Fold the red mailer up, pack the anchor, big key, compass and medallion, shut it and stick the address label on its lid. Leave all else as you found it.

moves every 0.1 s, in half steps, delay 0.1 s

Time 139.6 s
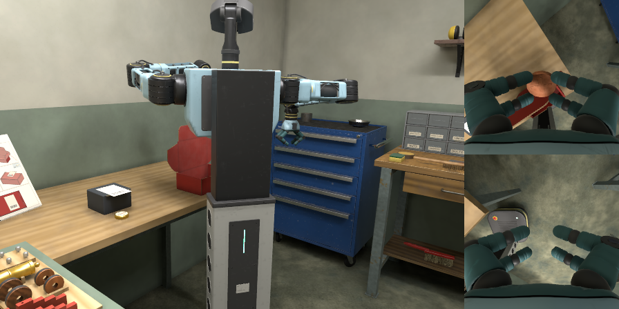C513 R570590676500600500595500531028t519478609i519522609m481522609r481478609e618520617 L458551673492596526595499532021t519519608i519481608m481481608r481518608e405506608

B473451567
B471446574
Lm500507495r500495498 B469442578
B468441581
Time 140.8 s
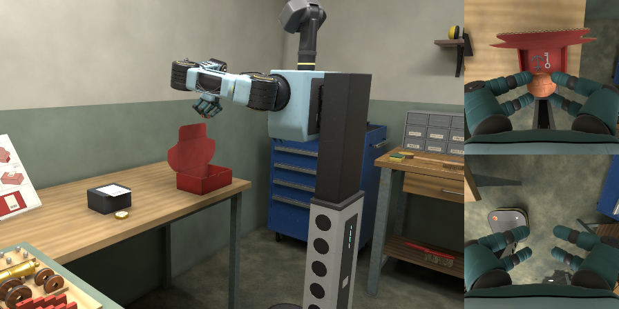C513 R561590694500600500563500578028t519478609i519522609m481522609r481478609e632520670 L469551630478596517562500578021t519519608i519481608m481481608r481518608e458507548

B492488517
hold
hold
hold
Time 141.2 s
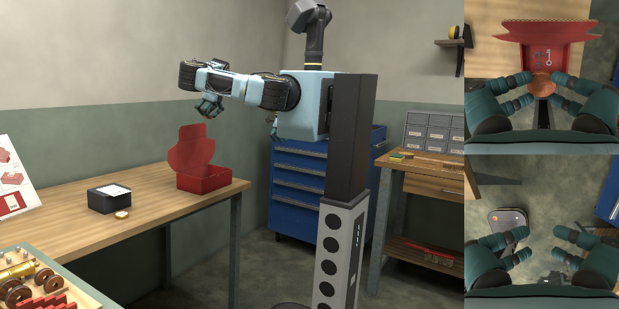C513 R560590695500600500559500580028t519478609i519522609m481522609r481478609e632520676 L471551627478596517559500581021t519519608i519481608m481481608r481518608e465507544

hold
hold
hold
hold
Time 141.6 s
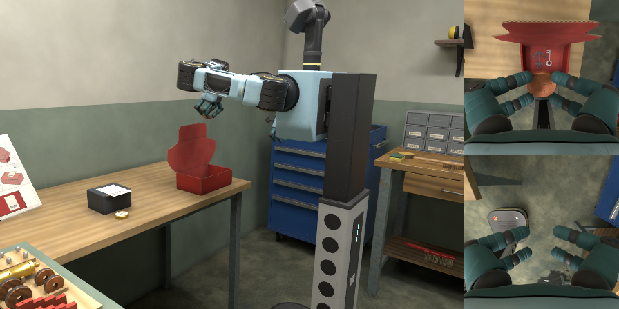C513 R560590695500600500559500580028t519478609i519522609m481522609r481478609e632520675 L471551627478596516559500581021t519519608i519481608m481481608r481518608e465507544

hold
hold
L498544497
L495588496
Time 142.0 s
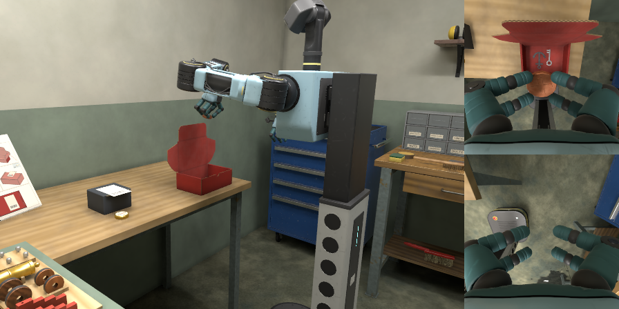C513 R560590695500600500559500580028t519478609i519522609m481522609r481478609e632520675 L471551627478596517559500581021t519519608i519481608m481481608r481518608e465507544

L494626495
L491638494
L491642494
L492644496
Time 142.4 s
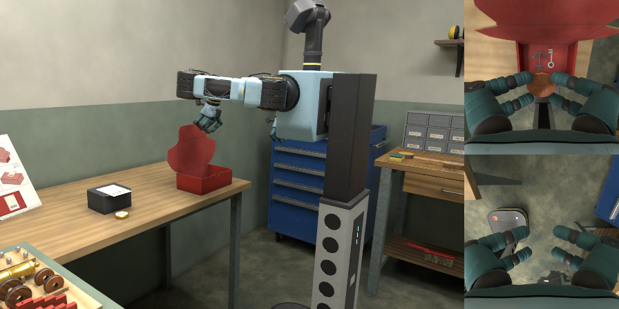C513 R560590695500600500559500580028t519478609i519522609m481522609r481478609e632520675 L469570627478596516559500581021t519519608i519481608m481481608r481518608e464514544

L492644496
L492636496
L494600495
L497556495
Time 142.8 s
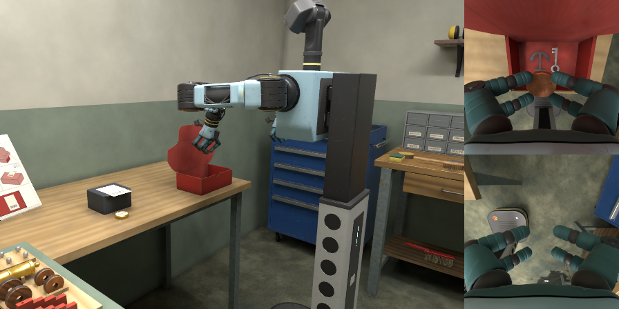C513 R560590695500600500559500580028t519478609i519522609m481522609r481478609e632520675 L468593627478596516558500581021t519519608i519481608m481481608r481518608e464524545

hold
hold
hold
hold
L501536497
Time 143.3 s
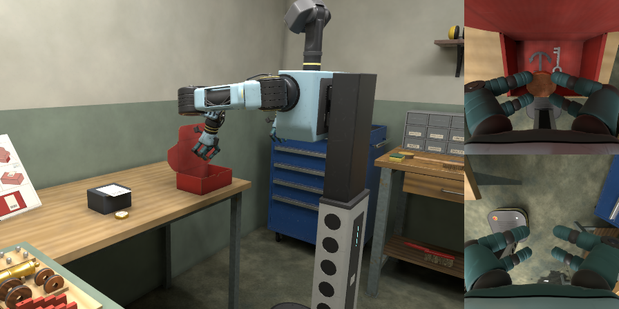C513 R560590695500600500559500580028t519478609i519522609m481522609r481478609e632520675 L468597627478596516559500581021t519519608i519481608m481481608r481518608e465527545

L501572497
L502598496498500497500
L501602494495500493500
L505594494491500487500
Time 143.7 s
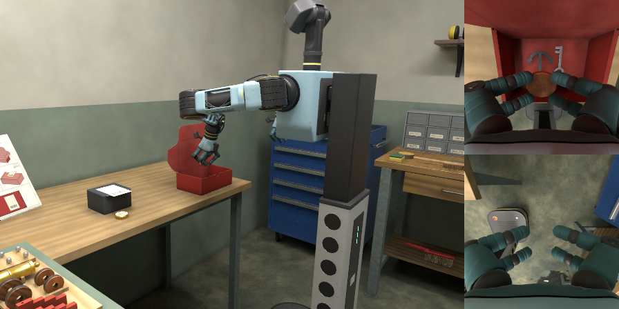C513 R560590695500600500559500580028t519478609i519522609m481522609r481478609e632520675 L467606627478596516558500581021t519519608i519481608m481481608r481518608e466531546

L505586494489500484500
L505574494490500485500
L504566495492500488500
L504556495
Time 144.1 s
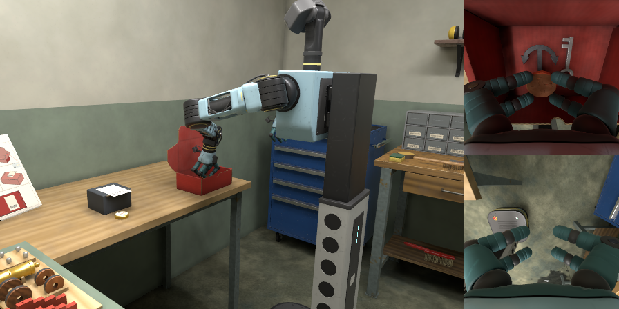C513 R560590695500600500559500580028t519478609i519522609m481522609r481478609e632520675 L468621626485598510558500581021t519519608i519481608m481481608r481518608e470539549

L502548496
L501532497
hold
hold
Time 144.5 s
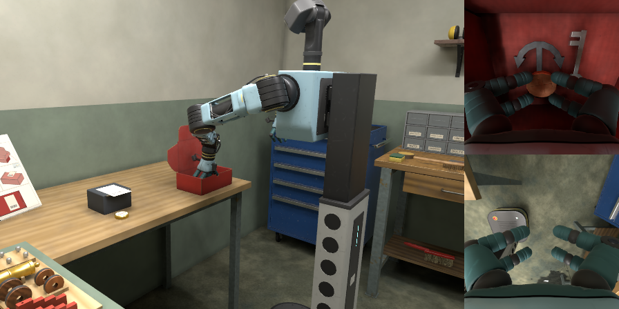C513 R560590695500600500559500580028t519478609i519522609m481522609r481478609e632520675 L469629626488599508558500581022t519519608i519481608m481481607r481518608e472543552

L501506497
hold
hold
Lt500498499i500503498m500504498r500497499
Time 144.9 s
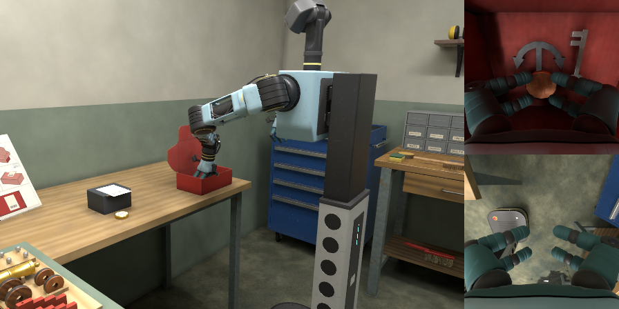C513 R560590695500600500559500580028t519478609i519522609m481522609r481478609e632520675 L469629626489599508558500581022t519519608i519481608m481481606r481518607e473543552

L501504497500500500500t500499500i500501500m500501500r500499500
Lt500502500i500498500m500498500r500502500
Lt500504500i500496500m500497501r500504501
Lm500497501
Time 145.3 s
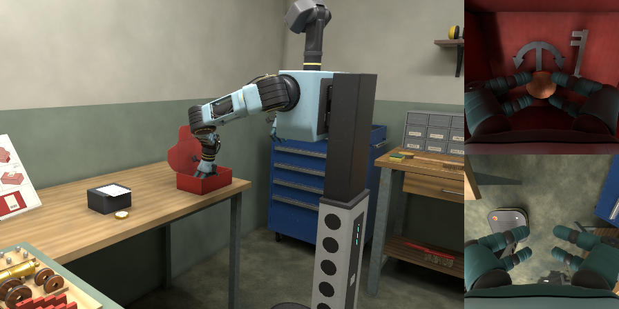C513 R560590695500600500559500580028t519478609i519522609m481522609r481478609e632520675 L469630626489599508558500581023t519520608i519480608m481480606r481519607e473544552

hold
Li500498500r500501500
Li500499500m500499500
L501492497
